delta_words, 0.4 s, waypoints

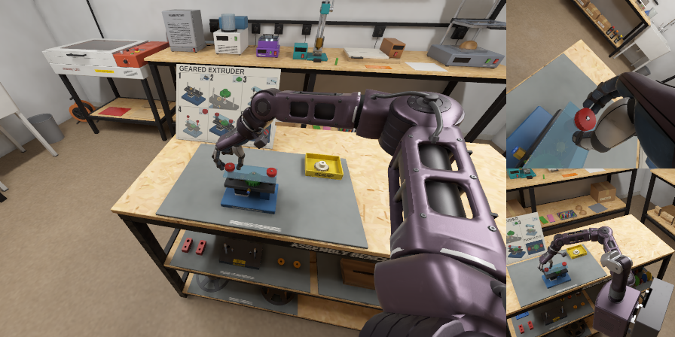R -63 364 418, 1 100 0, -99 1 13, 32, tips 13 17 104, 20 61 105, 5 61 105, -8 34 55, -18 33 50. Base. Head -24 42. Camera 492, 0 67 75, 100 0 0

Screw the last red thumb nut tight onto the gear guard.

R left 2 down 1 away 1 ccw 43 tipleft 1 close 5t500505500i500496500m500496500r500501500l500500500 B500500500 E501500
